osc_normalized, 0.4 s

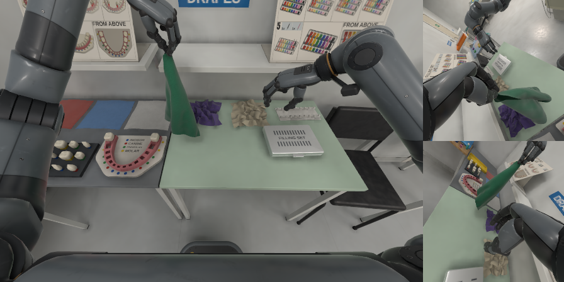R 524 -214 1102, 14 2 -99, 38 92 7, 43, tips 17 18 123, 26 78 125, 6 77 125, -13 40 66. L 606 128 1232, 22 0 -98, 13 99 3, 0, tips 16 -46 121, 24 -54 124, 6 -49 122, -14 -43 57. Base. Head 0 52. Camera 125 0 1421, 61 0 -79, 0 -100 0

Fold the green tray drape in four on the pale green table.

[-0.027, -0.454, -0.231, -0.003, 0.102, -0.134, 0.31, -0.003, 0.025, -0.003, -0.002, -0.021, -0.003, 0.000, -0.022, -0.003, 0.000, 0.000, 0.000, 0.205, 0.041, 0.020, 0.057, -0.193, -0.213, 1.00, 0.003, -0.006, 0.000, 0.000, 0.008, -0.001, 0.000, 0.000, 0.000, 0.000, 0.000, 0.000, 0.000, 0.000, 0.000, 0.000, 0.000]
